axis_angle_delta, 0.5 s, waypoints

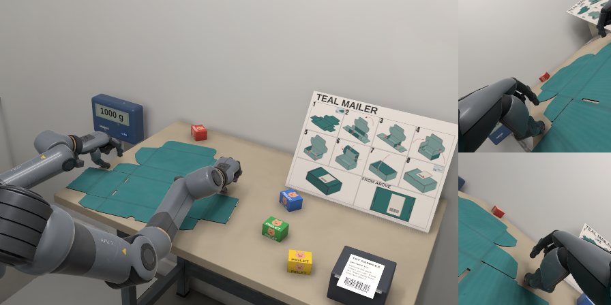R 822 -177 28, 53 6 -85, 84 9 53, 18, tips 17 23 123, 26 72 125, 6 44 75, -13 41 66. L 739 191 28, 52 -9 -85, -84 14 -52, 19, tips 17 -22 123, 26 -72 125, 6 -44 75, -13 -40 67. Base. Camera -275 -765 801, 78 41 -48, 49 -87 5

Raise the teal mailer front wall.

right position: -6.3 -0.9 -0.3; gripper: 2.3; thumb: 0.0 -0.5 0.1; index: 0.0 0.0 0.0; middle: 0.0 0.0 0.0; ring: 0.0 0.0 0.0
left position: -3.4 -1.9 -0.2; rotation: -0.15 0.95 0.27 0.2; gripper: 2.6; thumb: 0.0 0.6 0.1; index: 0.0 0.0 0.0; middle: 0.0 0.0 0.0; ring: 0.0 0.0 0.0
base: 0.0 0.0 0.0
